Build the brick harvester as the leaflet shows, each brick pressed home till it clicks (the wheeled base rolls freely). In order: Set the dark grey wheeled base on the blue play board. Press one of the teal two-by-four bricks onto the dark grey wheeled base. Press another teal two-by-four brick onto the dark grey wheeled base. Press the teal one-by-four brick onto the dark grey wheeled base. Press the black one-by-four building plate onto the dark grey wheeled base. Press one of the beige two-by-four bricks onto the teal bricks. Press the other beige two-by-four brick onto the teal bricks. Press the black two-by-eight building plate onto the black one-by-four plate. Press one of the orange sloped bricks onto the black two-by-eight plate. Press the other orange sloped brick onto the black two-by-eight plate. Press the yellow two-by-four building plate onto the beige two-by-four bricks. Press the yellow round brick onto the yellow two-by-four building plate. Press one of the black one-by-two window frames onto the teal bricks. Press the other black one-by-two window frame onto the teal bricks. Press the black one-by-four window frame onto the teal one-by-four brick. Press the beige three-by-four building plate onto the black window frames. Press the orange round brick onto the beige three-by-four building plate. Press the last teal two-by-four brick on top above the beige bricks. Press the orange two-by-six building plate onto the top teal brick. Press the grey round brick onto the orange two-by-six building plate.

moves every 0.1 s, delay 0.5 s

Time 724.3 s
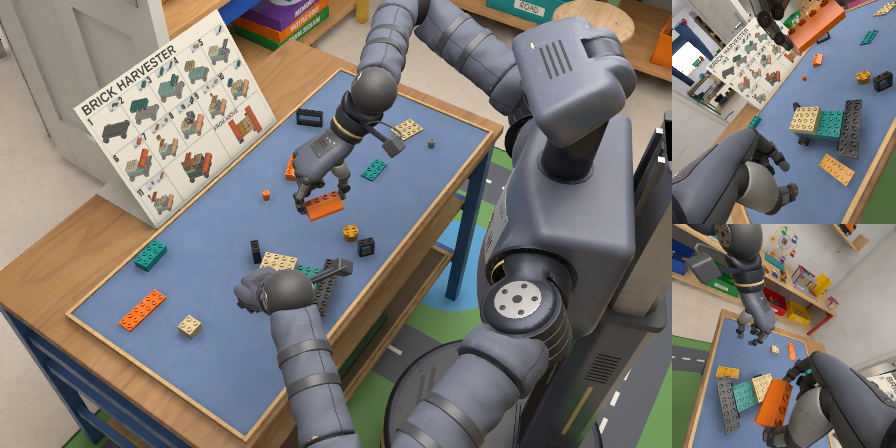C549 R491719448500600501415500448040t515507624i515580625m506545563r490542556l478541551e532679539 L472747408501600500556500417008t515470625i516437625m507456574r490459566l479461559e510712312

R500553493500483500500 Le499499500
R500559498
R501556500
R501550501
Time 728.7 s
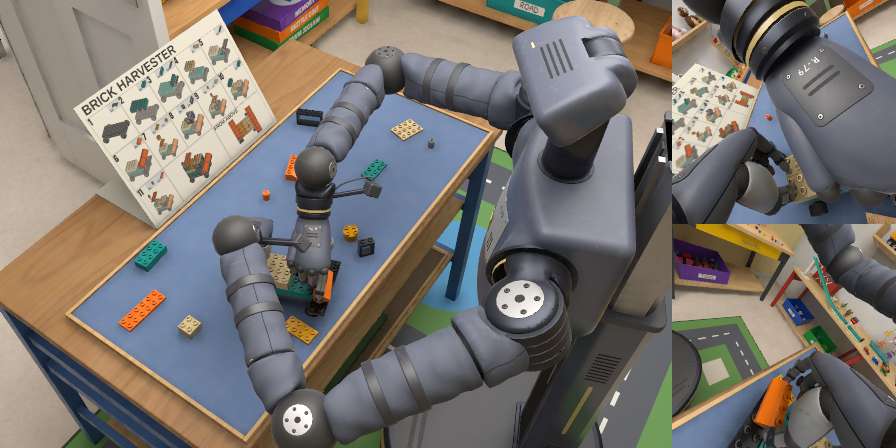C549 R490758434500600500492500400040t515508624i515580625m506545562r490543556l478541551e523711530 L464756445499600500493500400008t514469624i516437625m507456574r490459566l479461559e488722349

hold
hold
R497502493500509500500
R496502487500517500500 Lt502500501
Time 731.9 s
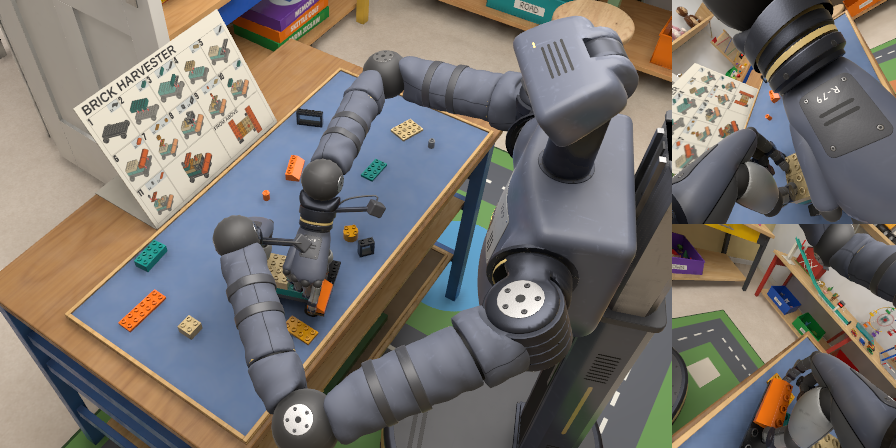C549 R489762431500600500475500403040t515507624i516580625m506545562r490543556l478541551e522712528 L464756445499600500493500400008t515469624i515437626m507456574r490459566l479461559e488722349

Rt502518499i501484498
Rt500506500i500495500
R499504501t500499500i500501500 L500507499
Rt500498500i500502500
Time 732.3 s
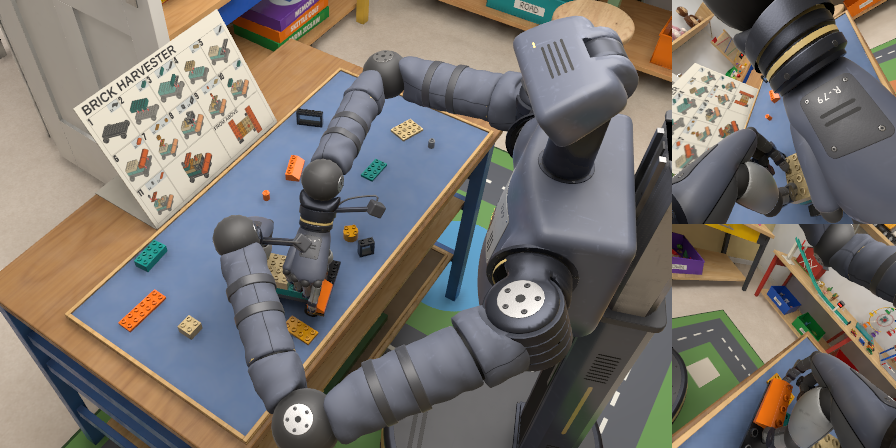C549 R489762431499600500475500403040t515507624i516579625m506545562r490543556l478541551e522712528 L464756445499600500493500400008t515470624i516437626m507456574r490459566l479461559e488722349

R500502500t500497500i500503500
R500499500t500496500i500503500
R499496500t500494500i500511500m500499505r500498503l500500503
R499489500t500497500i500509500m500499506r500497504l500499503e498488500 L500506500
R499484500t500499500m500501507r500498506l501498506
R500489500t500501500m500500506
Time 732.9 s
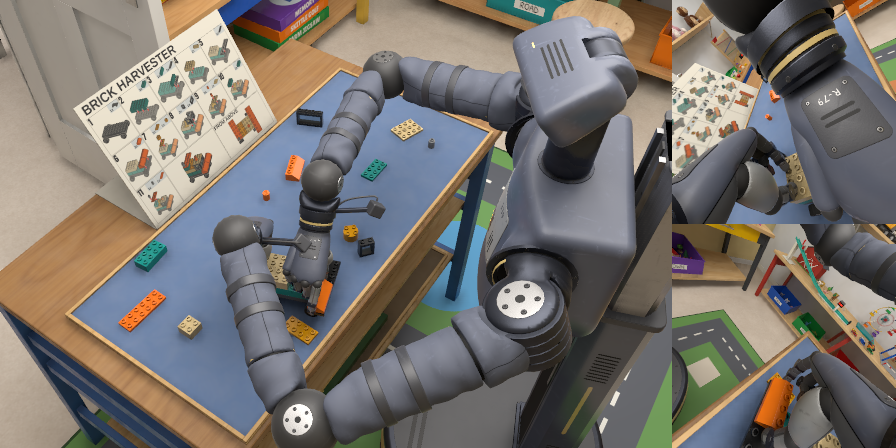C549 R489762431500600500475500403044t515505624i515582625m506545562r490543556l478541551e522712528 L464756445499600500493500400007t515469624i516437626m507456574r490459566l479461559e488722349

Rm500500505l500500503 L501507500
Rm500499504r500500502l500500502
Rr500500502l500500502
Rr500500502
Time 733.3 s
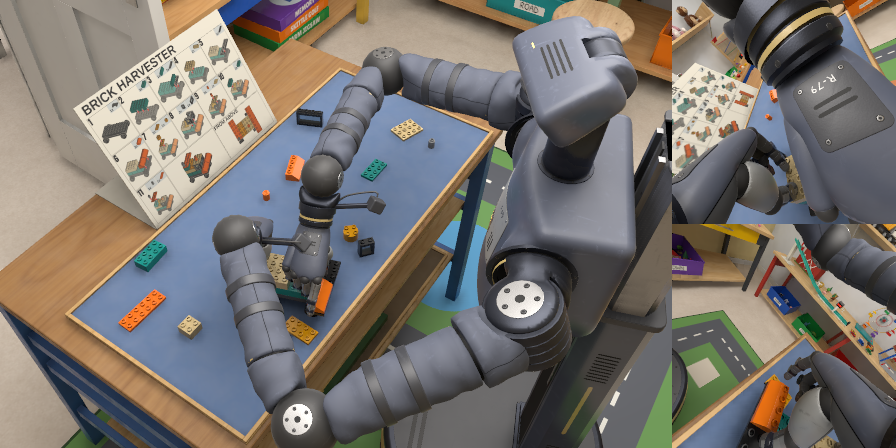C549 R489758431500600500475500403053t516500624i515592625m506544567r490541559l478541554e522710528 L464756445499600500493500400007t515469624i516437626m507456574r490459566l479461559e488722349

Rr500500502
hold
R498502501
hold
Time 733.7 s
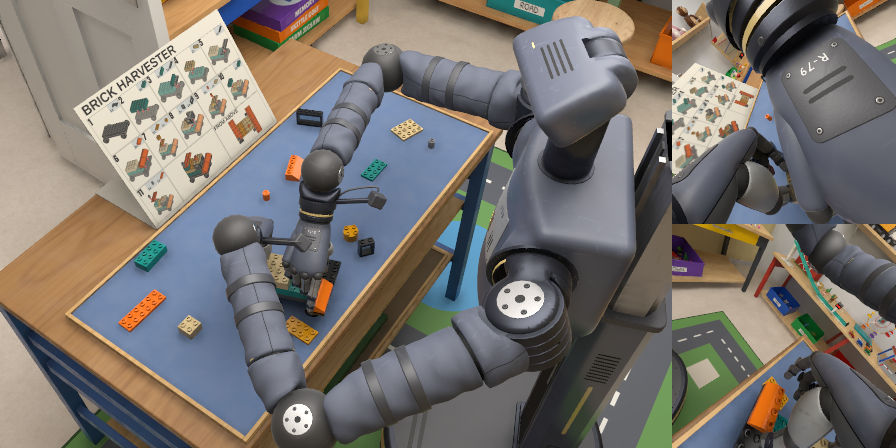C549 R489756431500600500475500403052t515501624i515592625m506544573r490540564l478540558e521708528 L464756445499600500493500400007t515469625i516437626m507456574r490459566l479461559e488722349

hold
R500501500
Lt501500500
R499501499t500510500i500491500
R499502498t500514500i500487500
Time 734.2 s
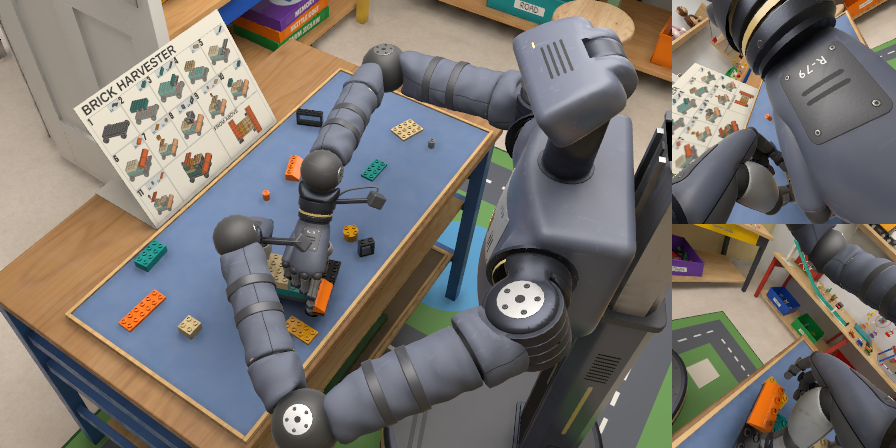C549 R488756431500600500475500403052t515501624i515592625m506544574r490540566l478539559e521709528 L464756445499600500493500400007t515469625i516437626m507456574r490459566l479461559e488722349

R499502496t500513500i500488500
R499502495t500503500i500497500
R499501495t500509499i500491499m500500498r500500499l501500499 Lt501500500
R500501495t500503500i500497500m500500501r500500501l501500500
R499501495t500499500i500499500m500500501
R499502495t500499501i500502501r500500501
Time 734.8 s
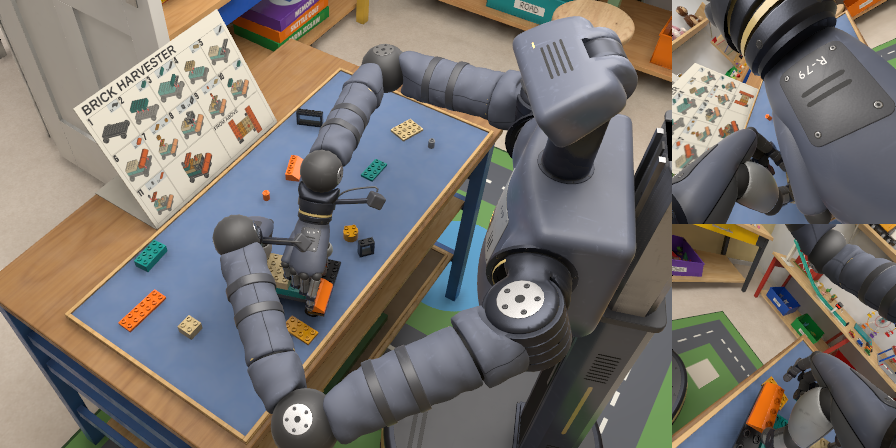C549 R488756430500600500475500403041t515508624i515585625m506544574r490540566l478539559e521709528 L464756445499600500493500400007t515469624i516437626m507456574r490459566l479461559e487722349

R499502496
R499501497
R499501498
hold
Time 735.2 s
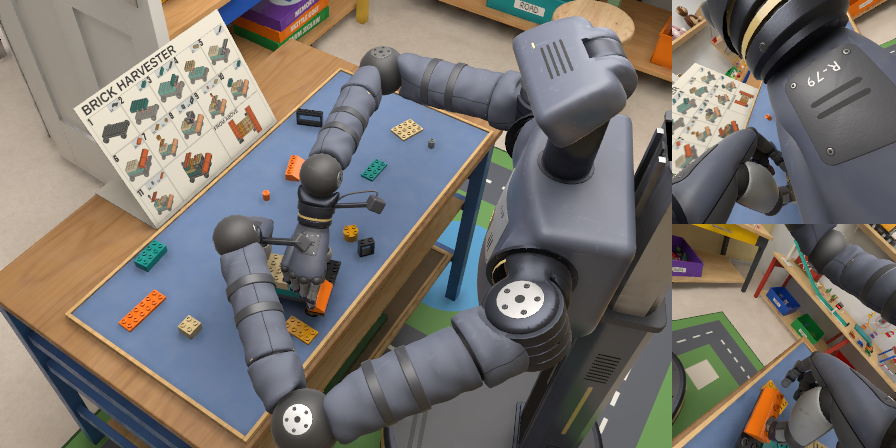C549 R488756428500600500475500403026t515518624i515575625m506544573r490540565l479539559e520709526 L464756445499600500493500400007t515469624i516437626m507456574r490459566l479461559e488722349

hold
Lt501500501
hold
R499503498
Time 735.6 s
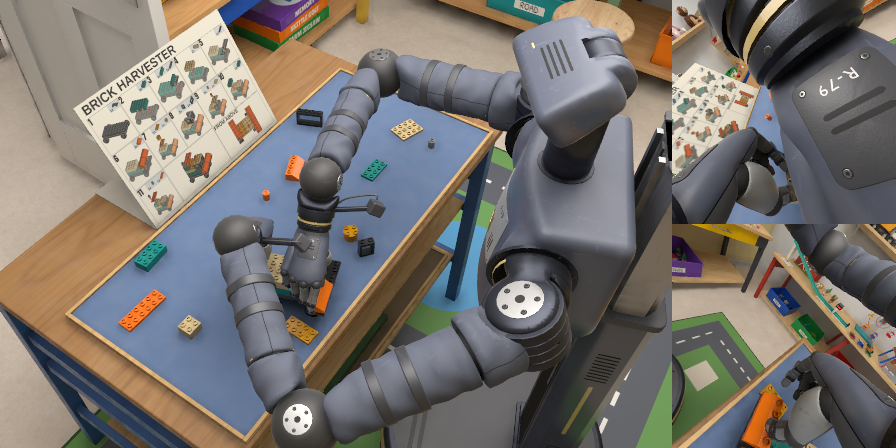C549 R488756426500600500475500403029t516516625i515577626m506544574r490540566l479539559e519709524 L464756445499600500493500400007t515469624i516437626m507456574r490459566l479461559e488722349

R497505494 L500507499
R497507493 Lt501500500
R498508496
R499511499
R499510501499501500500
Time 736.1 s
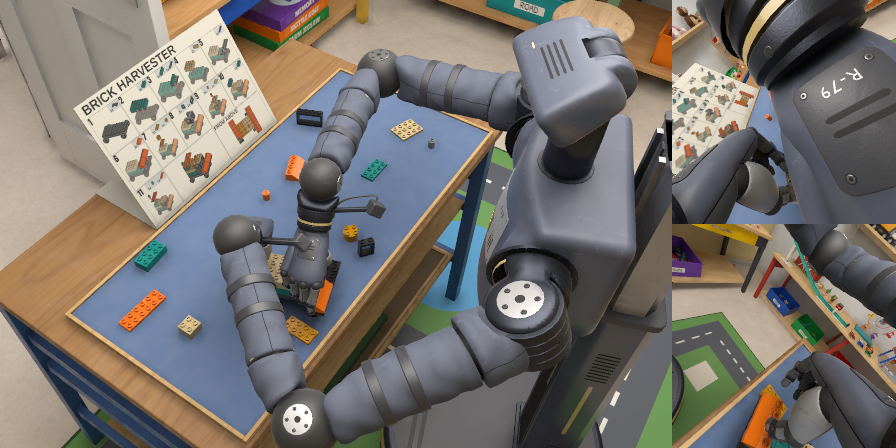C549 R488756426500600500475500403029t516517625i515577626m506544574r490540566l479539559e519709524 L464756445499600500493500400007t515469625i516437626m507456574r490459566l479461559e487722349

R500513501t499502500
R499515501t500503500
R499518502
R499519502t500504500
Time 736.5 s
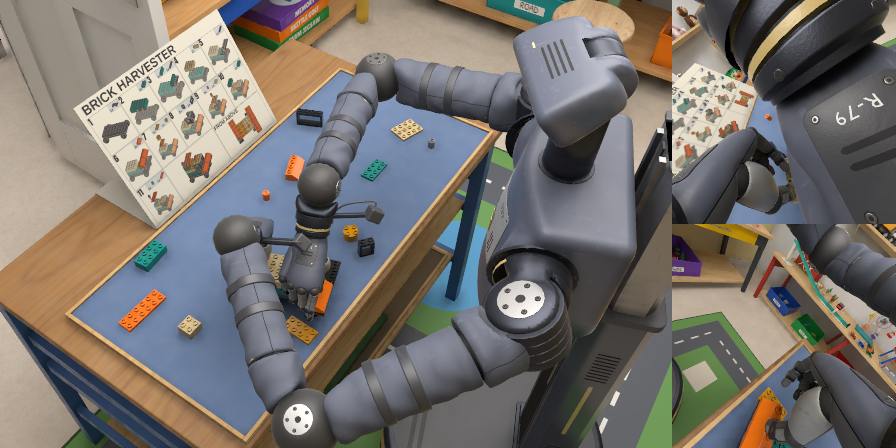C549 R488758423500600501475501403030t515516625i515577626m506544574r490540566l479539559e518710522 L464756445499600500493500400007t515469625i516437626m507456574r490459566l479461559e488722349

R500520502 L499507500
R499520502 Lt503501500
R499518502t502505500 L498508500
R499513502
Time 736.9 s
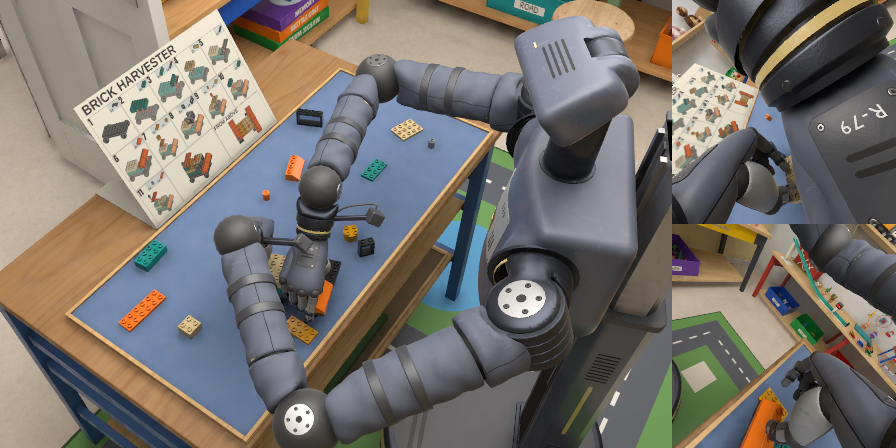C549 R488759423499600501474500403030t515515624i515577626m506544574r490540566l479539559e518710522 L464756445499600500493500400007t514469624i516437626m507456574r490459566l479461559e488722349

R499508502 Lt504501501
R499504501t503505501
R499502501
R499502500 L500507499
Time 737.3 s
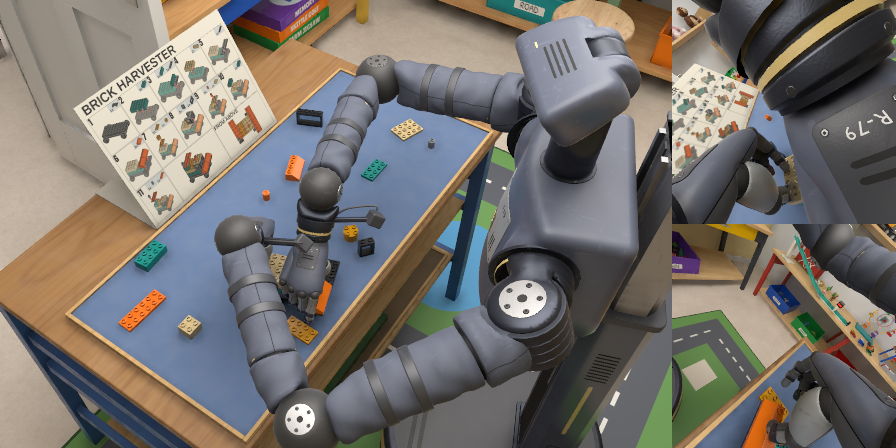C549 R488759423499600502474502403030t514515624i515577626m506544574r490540566l479539559e517710521 L464756445499600500493500400007t513469624i515437626m507456574r490459566l479461559e488723349

hold
hold
R499501500t501505500i500499499
R499498500
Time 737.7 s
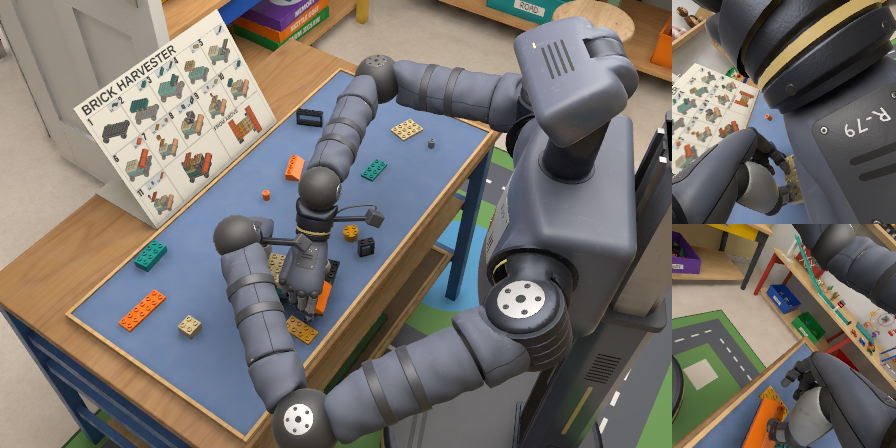C549 R488759424500600502475502403029t514517624i515577626m506544574r490540566l479539559e518710521 L464756445499600500493500400007t515469624i516437626m507456574r490459566l479461559e488723349

R499492500i500499500 Lt501501500
R500487500t499499500e499486502
R500485500t499497500e499485502
R500487501 L501506499
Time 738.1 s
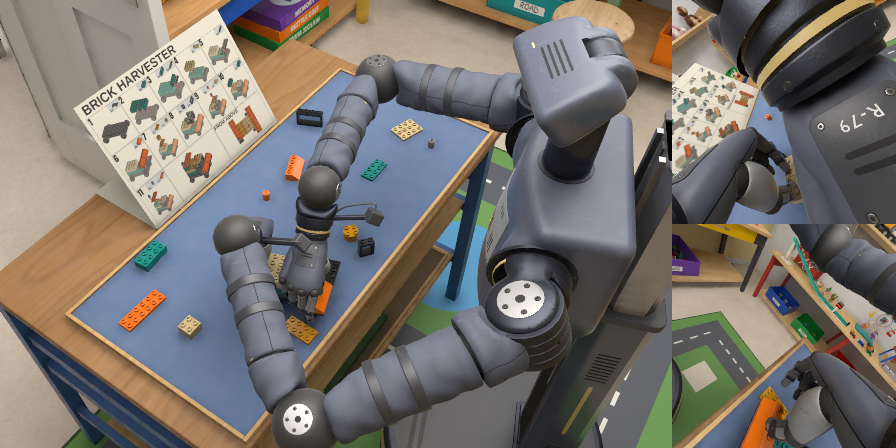C549 R487759423500600500475500403028t516517625i515577626m506544574r490540566l479539559e518710522 L464756445499600500493500400007t516469625i516437626m507456574r490459566l479461559e488722349

R499493501t499498500 Lt500502501
L500507500
Rt499499500 Li499500500
hold
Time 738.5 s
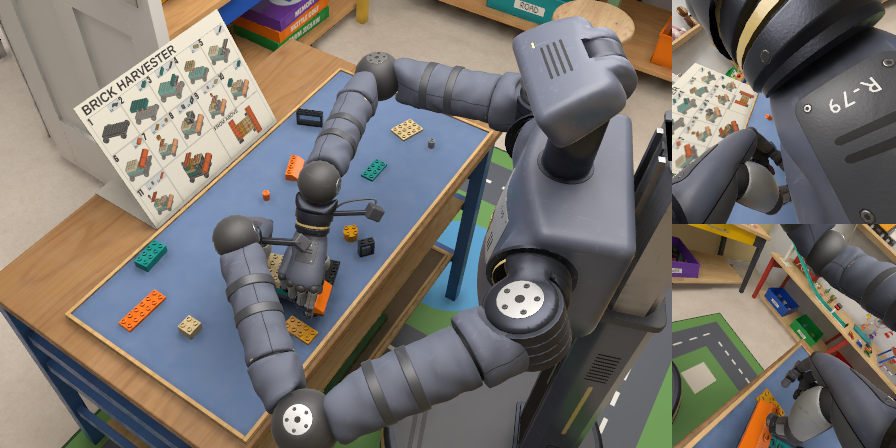C549 R487755423500600500475500403023t517522625i515576625m506544574r490540566l479539559e518708522 L464756445499600500493500400007t516469624i516437626m507456574r490459566l479461559e488723349

L500507499
Rt500496500i500504500 Lt501502500
Rt500488501i500512501
Rt500478500i500522500
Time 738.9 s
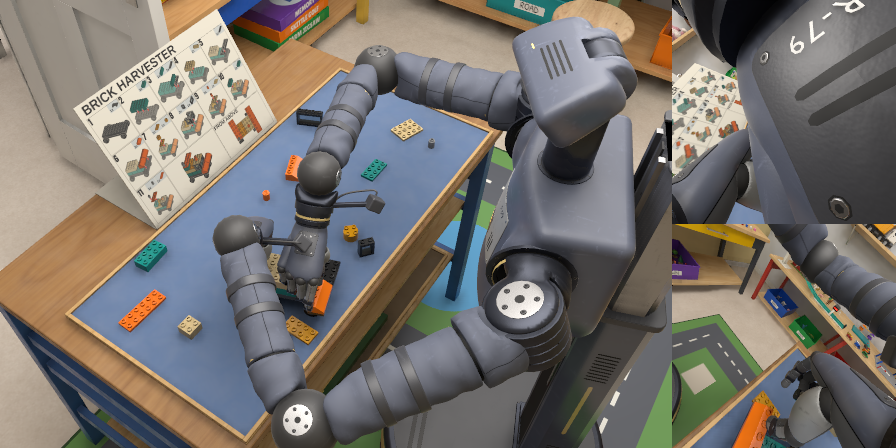C549 R487751424500600500475500403026t516519625i515576626m506544574r490540566l479539559e518705523 L464756445499600500493500400007t515469624i516437626m507456574r490459566l479461559e488723349

Rt500477499i500522499
Rt500483498
Rt500490498i500509498
Li500500499
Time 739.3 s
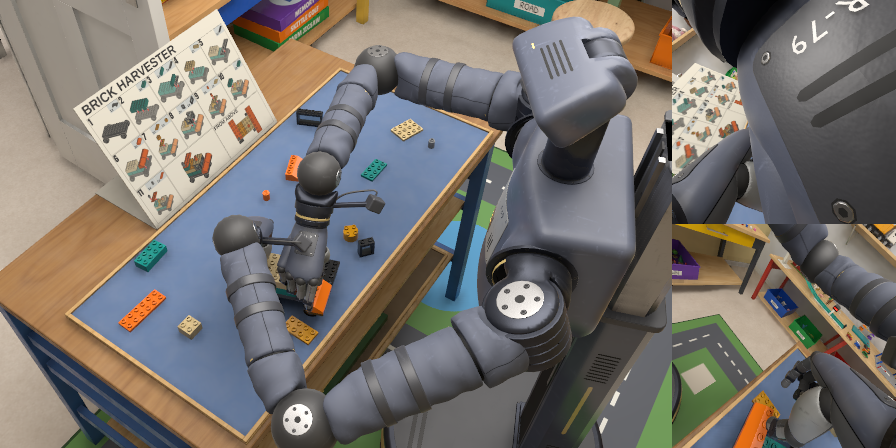C549 R487751424500600500475500403028t515517625i515577626m506544574r490540566l479539559e518706523 L464756445499600500493500400007t515469624i515437626m507456574r490459566l479461559e488723349

Lt501502501
R500502502t500504501i500496501
R503502512t500511501i500488501
R505502525t500513501i500488501 Li500500501
